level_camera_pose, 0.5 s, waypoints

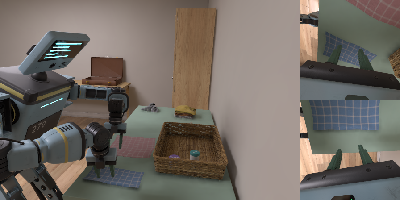R -175 518 779, 6 96 27, 100 -6 -1, 48. L -176 515 1020, -4 99 -16, 100 4 -1, 48. Base. Camera 622, 0 25 97, 100 -1 0
R456629445506596527600494499048 L456629505496599484600504499048 B500500500

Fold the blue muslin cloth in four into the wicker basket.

R450631446504597525597502476048 L464630508496598483597499475048
